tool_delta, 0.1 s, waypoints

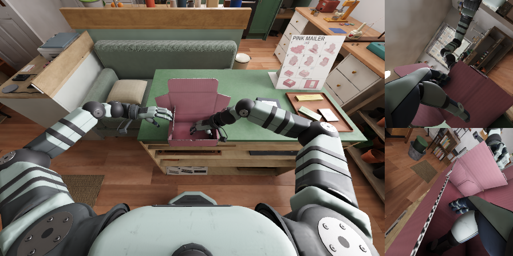R 44 579 332, -3 100 2, -98 -3 22, 81, tips 13 -9 103, 18 89 104, 3 90 105, -11 90 102. L -130 477 339, 62 79 2, -79 62 -1, 74, tips 13 5 104, 18 -82 105, 3 -82 105, -10 -83 103. Base. Head 0 57. Camera 1442, 0 84 54, 100 0 0

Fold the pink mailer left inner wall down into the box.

R500497514505501499500t499503500i500499500m498502500r500500500 L500494524500500500483t500492500i500510500m500511500r500511500 B500500500 E500496
